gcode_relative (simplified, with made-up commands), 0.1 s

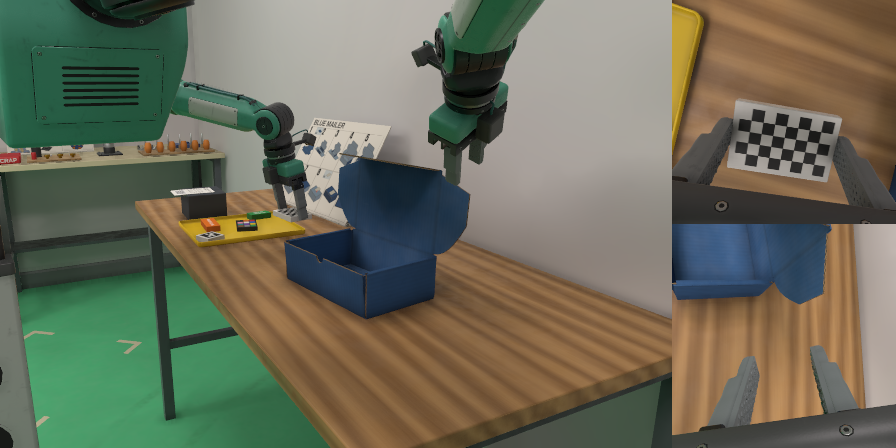R 511 -262 270, 43 43 -79, 87 4 49, 44. L 528 283 98, 21 2 -98, 1 -100 -1, 83. Base. Camera -101 -846 392, 54 81 -25, 83 -55 0

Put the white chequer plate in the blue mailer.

T2 G91 G1 X-8.2 Y-21.7 Z3.9 A0.1 B0.0 C0.2 S73.2
